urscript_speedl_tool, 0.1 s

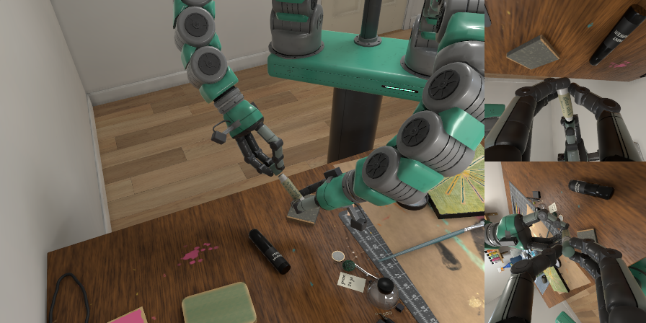R 28 552 617, 53 73 -43, -56 69 46, 6, tips 0 -11 145, 12 14 146, -12 12 146. L 78 615 571, -56 69 45, -73 -15 -67, 3, tips 0 12 145, 12 -1 141, -12 -16 147. Camera 710, -5 66 75, 100 7 0

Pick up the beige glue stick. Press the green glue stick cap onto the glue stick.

speedl(in_tool([-0.010, -0.001, 0.023, 0.00, 0.00, 0.00]), a=5) # right
rq_move(255) # right
set_thumb([0.000, 0.000, 0.000]) # right
set_index([0.000, 0.000, 0.000]) # right
set_middle([0.000, 0.000, 0.000]) # right
speedl(in_tool([0.000, 0.000, 0.000, 0.00, 0.00, 0.00]), a=5) # left
rq_move(255) # left
set_thumb([0.000, 0.000, 0.000]) # left
set_index([0.000, 0.000, 0.000]) # left
set_middle([0.000, 0.000, 0.000]) # left
